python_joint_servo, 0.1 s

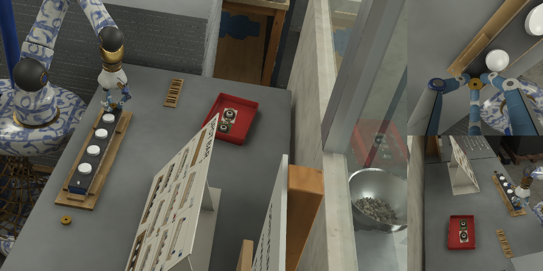R joints 103 -42 67 128 40 75 116, 346 -44 69, 0 0 -100, -99 -16 0, 21, tips 0 -19 146, 16 9 146, -16 9 146. Torso joints 408. Base. Camera 653 -1353 1110, 0 76 -65, 99 8 10
arm.servo_j([1.796, -0.741, 1.174, 2.243, 0.698, 1.309, 2.032])
arm.gripper.move(0.021)
arm.move_thumb(0.000, -0.019, 0.146)
arm.move_index(0.016, 0.009, 0.146)
arm.move_middle(-0.016, 0.009, 0.146)
torso.move(0.408)
base.move(0.000, 0.000, 0.000)

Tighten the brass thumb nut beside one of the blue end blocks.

arm.servo_j([1.793, -0.738, 1.174, 2.242, 0.695, 1.307, 2.025])
arm.gripper.move(0.007)
arm.move_thumb(0.000, -0.015, 0.144)
arm.move_index(0.010, 0.007, 0.144)
arm.move_middle(-0.011, 0.005, 0.144)
